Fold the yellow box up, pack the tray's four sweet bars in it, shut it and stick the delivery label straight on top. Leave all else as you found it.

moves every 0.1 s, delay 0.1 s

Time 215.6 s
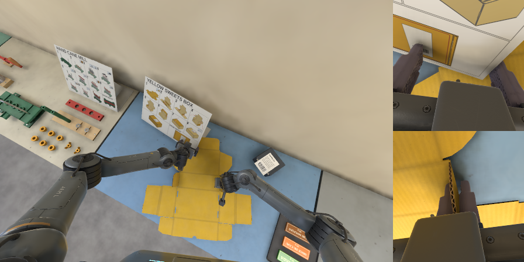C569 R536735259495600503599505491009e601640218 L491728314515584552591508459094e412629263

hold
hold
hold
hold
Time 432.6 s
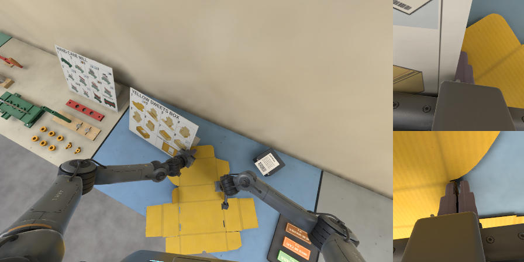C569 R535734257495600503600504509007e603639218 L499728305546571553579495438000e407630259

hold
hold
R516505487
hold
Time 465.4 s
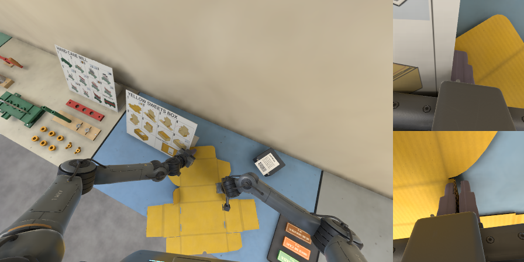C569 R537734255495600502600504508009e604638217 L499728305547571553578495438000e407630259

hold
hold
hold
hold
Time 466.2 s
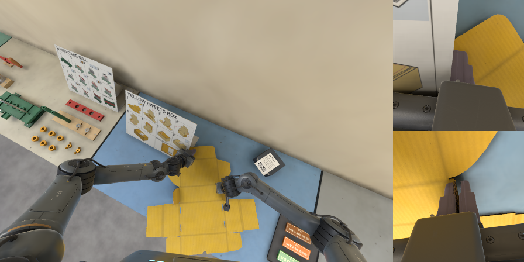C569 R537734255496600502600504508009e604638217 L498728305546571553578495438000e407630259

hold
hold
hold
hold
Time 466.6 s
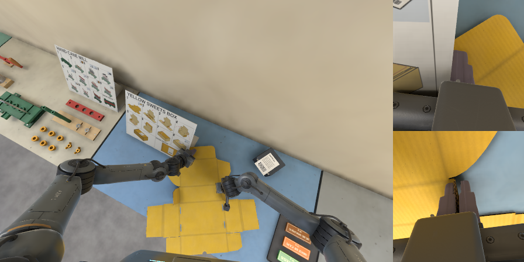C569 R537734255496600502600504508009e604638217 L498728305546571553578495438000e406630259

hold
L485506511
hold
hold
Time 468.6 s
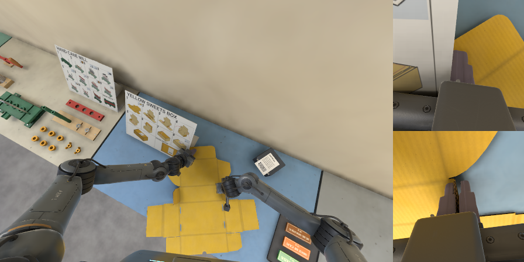C569 R537734255496600502600504508009e604638217 L498728305546571553578495438000e407630259

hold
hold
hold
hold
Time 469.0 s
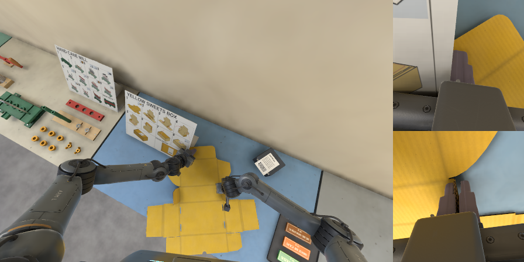C569 R537734255496600502600504508009e604638217 L498728305546571553578495438000e407630259

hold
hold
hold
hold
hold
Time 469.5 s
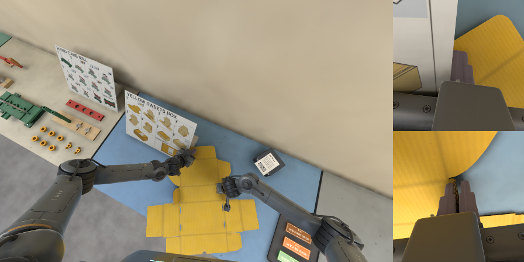C569 R537734255495600502600505508009e604638216 L498728306546571553578495438000e407630259

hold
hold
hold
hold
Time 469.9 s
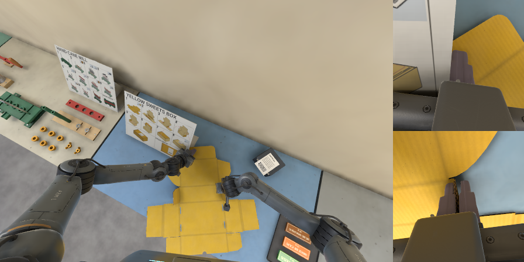C569 R537734255496600501600504508009e604638217 L498728305546571553578495438000e406630259

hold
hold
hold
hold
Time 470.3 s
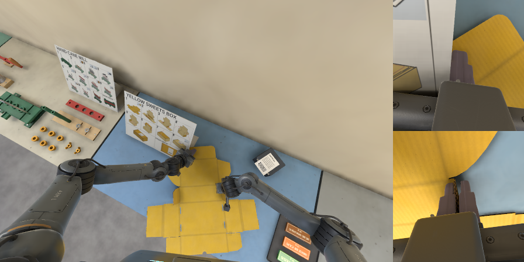C569 R537734255496600502600504508008e604638217 L498728305546571553578495438000e406630259

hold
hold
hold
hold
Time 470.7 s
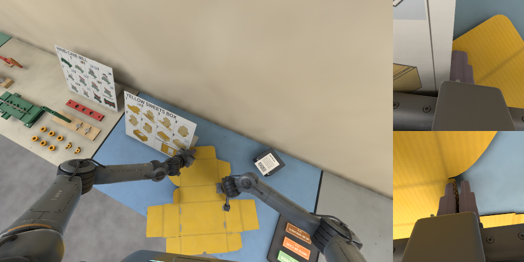C569 R537734255496600502600504508008e604638217 L498728306546571553578495438000e407630259

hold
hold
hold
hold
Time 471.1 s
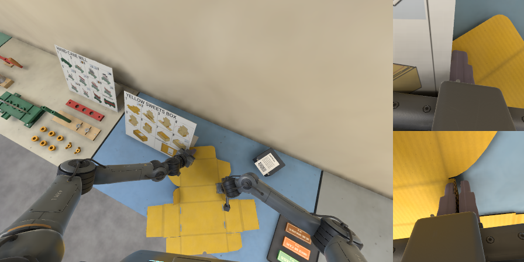C569 R537734255496600502600504508008e604638216 L498728306546571553578495438000e407630259

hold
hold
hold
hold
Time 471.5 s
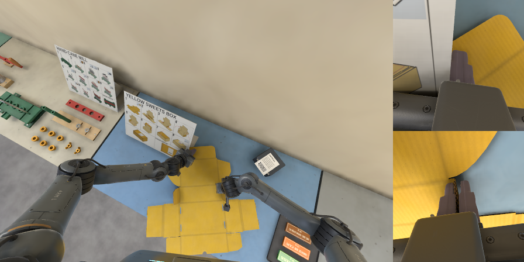C569 R537734255496600502600504508008e604638217 L498728306546571553578495438000e407630259

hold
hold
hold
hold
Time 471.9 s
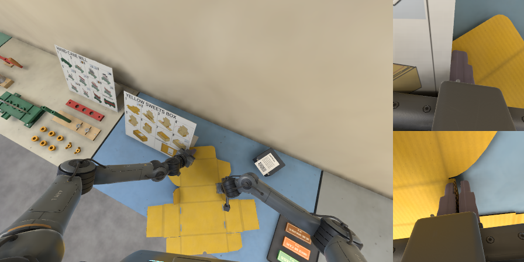C569 R537734255496600502600504508008e604638216 L498728306546571553578495438000e407630259

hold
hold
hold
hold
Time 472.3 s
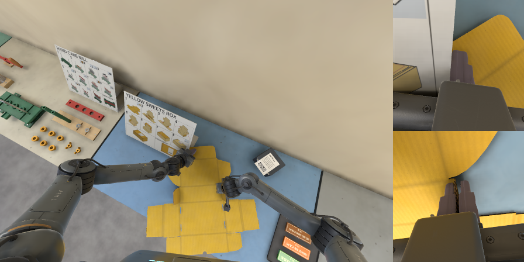C569 R537734255496600502600504508008e604638216 L498728306546571553578495438000e407630259

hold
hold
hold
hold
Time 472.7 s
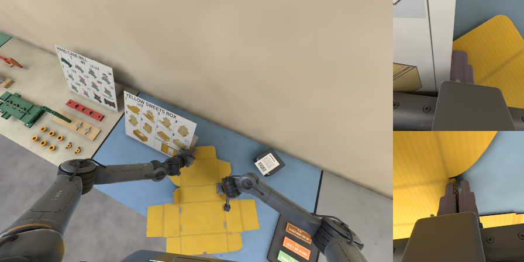C569 R537734255496600502600504508008e604638216 L498728306546571553578495438000e407630259

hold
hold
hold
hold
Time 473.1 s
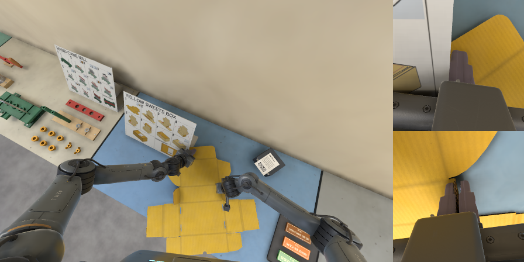C569 R537734255496600501600504508008e604638217 L498728305546571553578495438000e406630259

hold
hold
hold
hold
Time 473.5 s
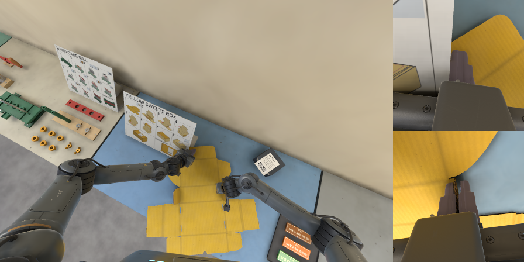C569 R537734255496600502600504508008e604638216 L498728306546571553578495438000e407630259

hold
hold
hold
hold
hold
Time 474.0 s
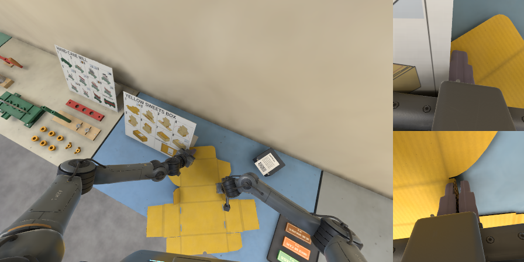C569 R537734255496600502600504508008e604638216 L498728306546571553578495438000e407630259

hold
R514506490 L488505509
R512506491 L490504507
R510506492 L491503507
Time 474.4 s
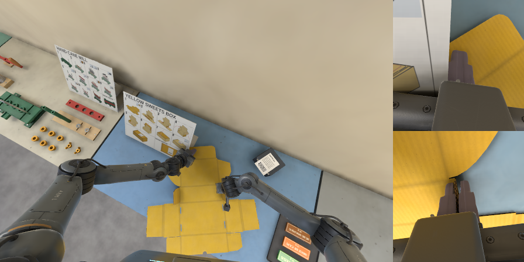C569 R537734255496600502600504508008e604638217 L499728306546571553578495438000e407630259

R509506494 L492504507
R508507495 L493503505
R507507496 L494502505
R505508497 L495501503
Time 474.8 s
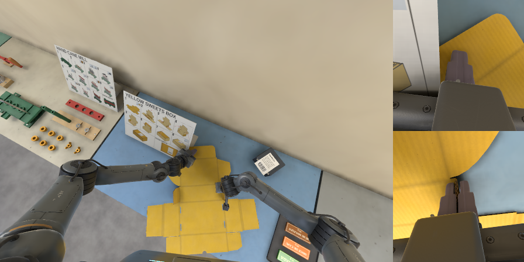C569 R537734255497600501600503508007e603639217 L500728305547571553578496438000e408631259

R504506497 L495500502500501500500
R504506497 L493495493499500501500
L489490483498499502500e485493499
L486489477498496503500e483493497
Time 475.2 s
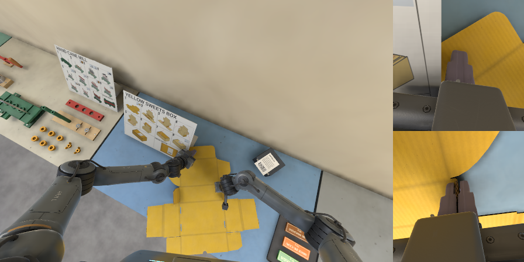C569 R537735255499600499600501508006e601640218 L498727303545572553579496439000e406631258

L484490477498494503540e484496494
L484492477497493504540e485497493
L480493479496491505540
L476499486496489507540
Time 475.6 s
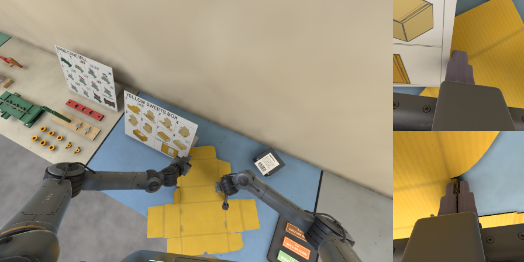C569 R537735255500600498600500508006e600640218 L491722293535576554585499447000e399628256

L470505493495487508540
L461509500495485510540
L454511505497485511540
L458512508499488510540e493497497
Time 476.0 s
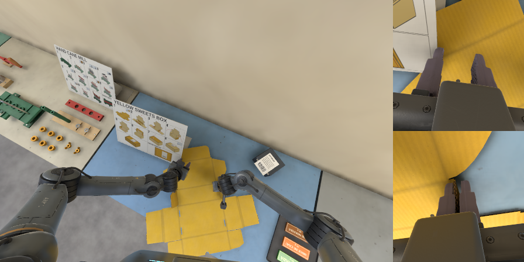C569 R532734257495600501599505510010e600640218 L485722287522583552591501459047e396629252

L465512513500491508540
R501500499500500500500 L501500500500500500496
hold
L494502505
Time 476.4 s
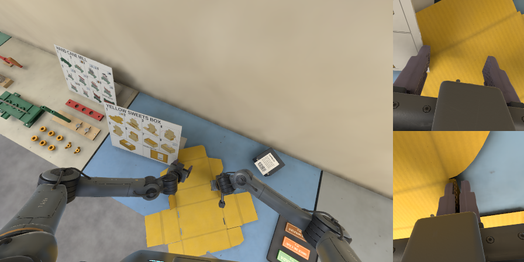C569 R529734258491600501599509512009e599640219 L484721284521583551591502460075e396629252

hold
hold
hold
hold
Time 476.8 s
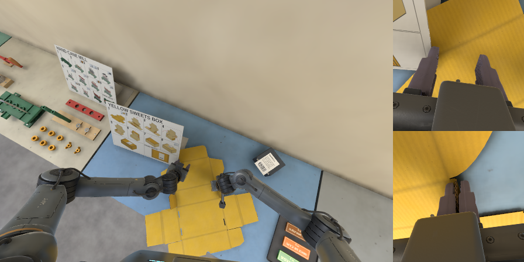C569 R530734257493600500599507512008e599640219 L483721285520584551592502461051e395629252

hold
hold
hold
hold
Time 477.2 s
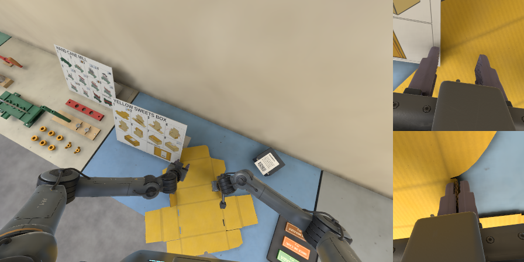C569 R531734257494600500599506512007e599640219 L483722285519584551592502461052e395629252

hold
hold
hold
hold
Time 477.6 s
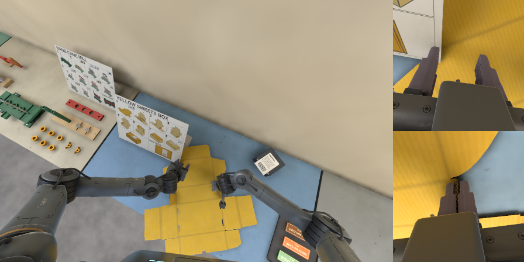C569 R531734257493600501599506511007e599640219 L483722285519584551592503462052e396629252

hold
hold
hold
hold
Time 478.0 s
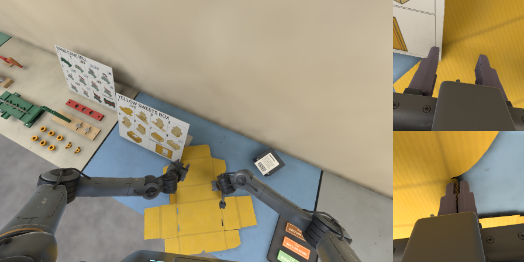C569 R531734257493600501599506511007e599640219 L483722286519584551592503462052e396629252

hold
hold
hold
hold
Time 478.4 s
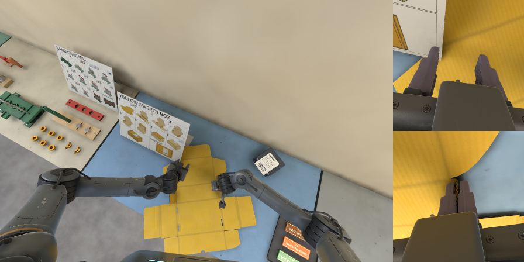C569 R531734257494600501599506511006e599640219 L483722286519584551592503462052e396629252

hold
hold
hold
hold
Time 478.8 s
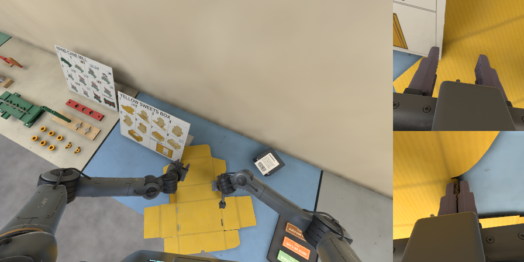C569 R531734257493600501599507511006e599640219 L483722286519584551592503462052e396629252

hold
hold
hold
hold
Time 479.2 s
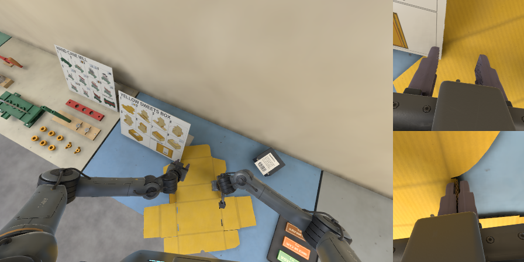C569 R531734257493600501599507510006e599640219 L483722286519584551592503462052e396629252

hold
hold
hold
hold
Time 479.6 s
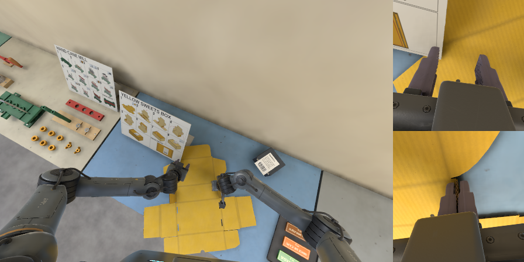C569 R531734257494600501599506510006e599640219 L483722286519584551592503462052e396629252

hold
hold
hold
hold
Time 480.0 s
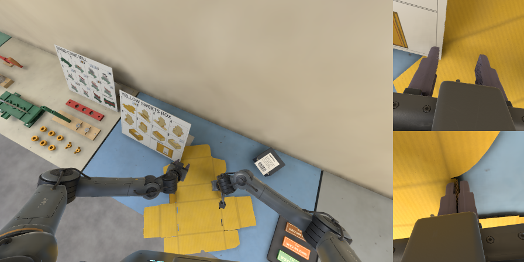C569 R531734257493600501599506510006e599640219 L483722286519584551592503462052e396629252

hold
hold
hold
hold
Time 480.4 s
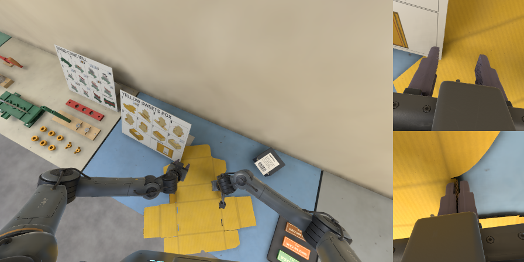C569 R531734257493600501599507510006e599640219 L483722286519584551592503462052e396629252

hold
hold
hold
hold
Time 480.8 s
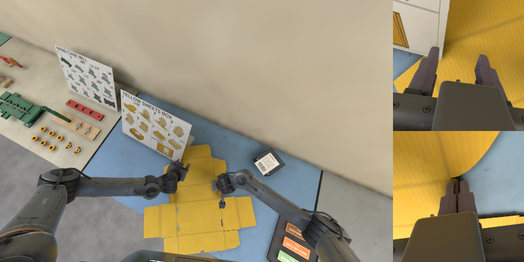C569 R531734257494600500599506510006e599640219 L483722286519584551592503462052e396629252

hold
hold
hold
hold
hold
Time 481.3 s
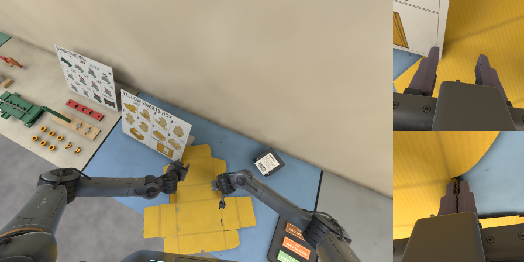C569 R531734257494600501599506510006e599640219 L483722286519584551592503462052e396629252

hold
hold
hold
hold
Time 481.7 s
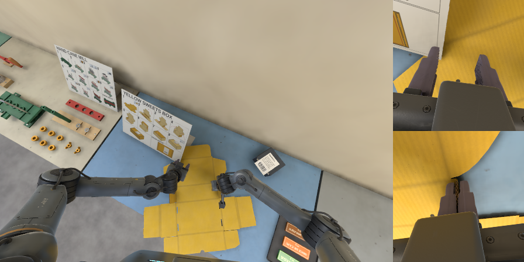C569 R531734257494600501599506510006e599640219 L483722286519584551592503462052e396629252

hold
L498497494500500500534
L495494489500500500540
L495494489500500500540
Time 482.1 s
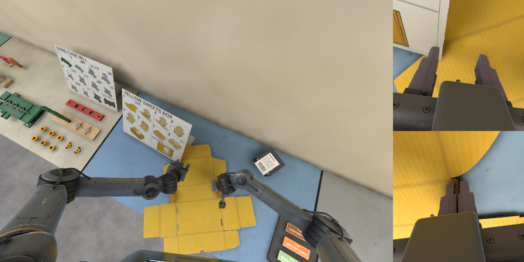C569 R531734257493600501599507510006e599640219 L483721285519584551592503462052e395629251

L496494492500500500540
L498496495500500500526
L498498497
hold
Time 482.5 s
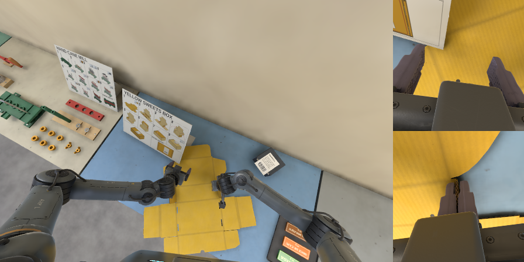C569 R531734257493600501599506510006e599640219 L481719281519584551592502462093e393628251

hold
hold
hold
hold
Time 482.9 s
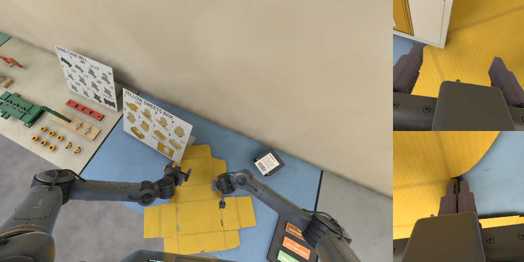C569 R531734257493600501599507510006e599640219 L480719280519584551592503462093e393628251

hold
hold
hold
hold
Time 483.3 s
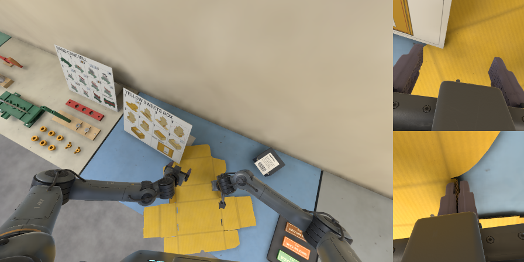C569 R531734257493600502599507511006e600640219 L481719280519584551592503462093e393628251

hold
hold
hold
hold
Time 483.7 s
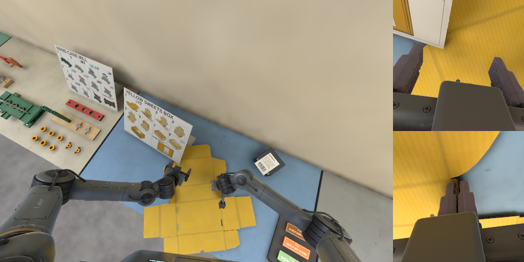C569 R531734257493600501599506510006e599640219 L481719280519584551592503462093e393628251

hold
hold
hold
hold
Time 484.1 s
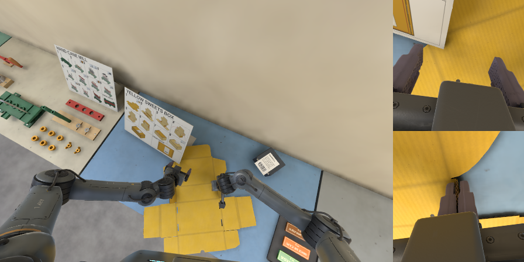C569 R531734257494600501599506510006e599640219 L481719281519584551592503462093e393628251

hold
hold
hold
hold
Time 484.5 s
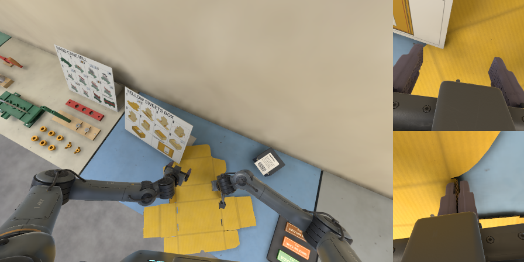C569 R531734257493600501599506510006e599640219 L481719280519584551592503462093e393628251

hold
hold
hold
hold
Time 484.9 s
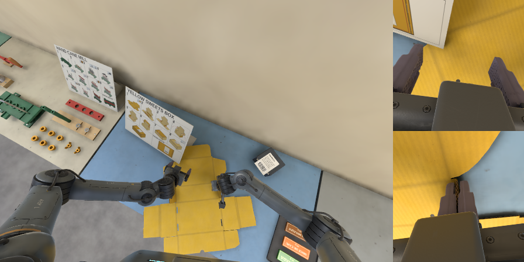C569 R531734257493600501599506510006e599640219 L481719280519584551592503462093e393628251

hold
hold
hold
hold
